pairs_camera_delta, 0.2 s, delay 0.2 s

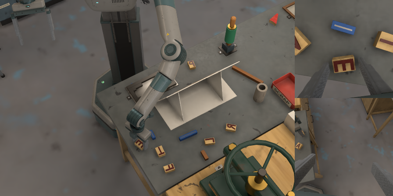R -480 -254 1718, 12 90 42, -99 16 -4, 128. L -38 229 2001, 5 54 84, 75 54 -39, 66. Base. Camera 2682, -5 -54 -84

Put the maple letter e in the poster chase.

R: position x=+0 y=+0 z=+0 rotation rx=+0.0 ry=-0.1 rz=+0.1 | L: position x=+0 y=+0 z=+0 rotation rx=-0.4 ry=+0.0 rz=+0.0 grip=-27 | base forward=+0 left=+0 turn_left=+0.0
